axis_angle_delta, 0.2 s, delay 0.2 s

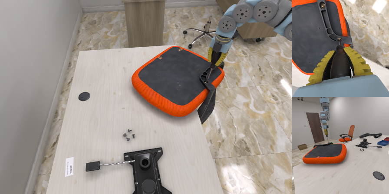R 780 -68 244, 1 -1 -100, -96 27 -1, 17. Base. Camera 772 720 854, 28 -56 -78, -90 -44 -2

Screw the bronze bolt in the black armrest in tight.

position: 0.0 -0.2 0.1; rotation: 0.00 0.00 1.00 50.2; gripper: 0.5
base: 0.0 0.0 0.0
